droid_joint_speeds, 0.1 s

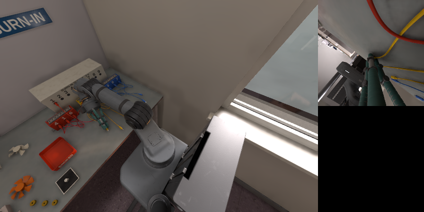R joints 18 -23 79 49 -32 133 -122, 469 56 20, -79 23 -57, 55 -16 -82, 14. Torso joints 703. Base. Camera -19 110 727, 33 -47 -82, -82 -58 0

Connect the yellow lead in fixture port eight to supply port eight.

[0.07, -0.09, -0.12, 0.15, 0.05, -0.06, 0.04, 1.00, 0.000, 0.000, 0.000, 0.00]
